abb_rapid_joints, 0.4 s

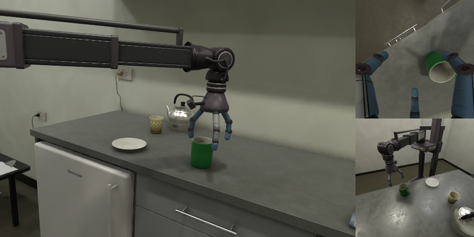R joints -31 180 180 0 -90 -71, 739 409 133, 0 0 -100, -20 98 0, 121, tips 0 -69 147, 59 35 147, -59 34 147. Torso joints 799. Camera 754 -392 387, -15 96 -24, 98 17 7
MoveAbsJ [-30.7,180.2,180.2,-0.2,-89.9,-71.0], vmax, fine, tool0;
g_MoveTo 121.4;
Set_thumb [0.0,-69.1,146.7];
Set_index [59.2,34.5,147.0];
Set_middle [-59.2,34.5,147.0];
Set_torso [799.0];

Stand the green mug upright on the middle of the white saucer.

MoveAbsJ [-32.1,182.2,182.2,-0.1,-89.8,-69.7], vmax, fine, tool0;
g_MoveTo 112.2;
Set_thumb [0.0,-63.0,146.7];
Set_index [56.2,32.5,147.0];
Set_middle [-56.2,32.5,147.0];
